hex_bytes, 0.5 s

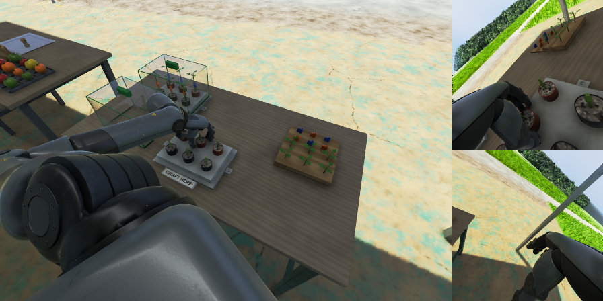R 552 126 -26, 0 100 0, 78 0 62, 96, tips 17 -13 122, 29 106 123, 6 107 125, -18 107 121. L -93 572 526, 0 100 0, -78 0 -62, 53, tips 16 -12 124, 27 -81 125, 6 -81 125, -13 -40 65. Base. Head 52 50. Camera 1445, 0 77 64, 100 0 0

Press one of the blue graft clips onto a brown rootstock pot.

8008008008008008000008008008008008008008008008008008008007F780873480080080072F8008008008008008008008008008027FE817800800800800800
